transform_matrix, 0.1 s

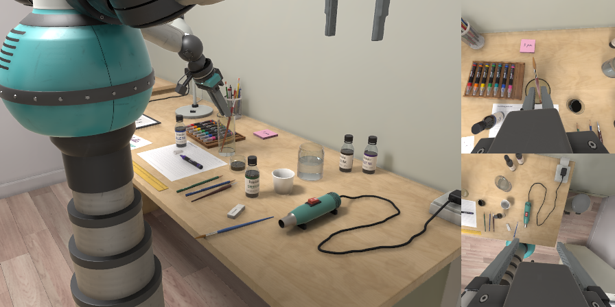R 389 -182 415, 0 0 -100, 0 -100 0, 80. L 510 316 136, 49 0 -87, 0 -100 0, 12. Camera -209 -588 496, 58 71 -39, 77 -64 -2
right matrix: 1.000 -0.001 0.000 0.389 -0.001 -1.000 0.001 -0.182 0.000 -0.001 -1.000 0.415; gripper: 0.080
left matrix: 0.871 0.003 0.491 0.510 0.002 -1.000 0.003 0.316 0.491 -0.002 -0.871 0.136; gripper: 0.012

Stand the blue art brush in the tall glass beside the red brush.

right matrix: 1.000 -0.001 0.001 0.389 -0.001 -1.000 0.001 -0.182 0.001 -0.001 -1.000 0.415
left matrix: 0.871 0.003 0.492 0.498 0.002 -1.000 0.003 0.315 0.492 -0.002 -0.871 0.165
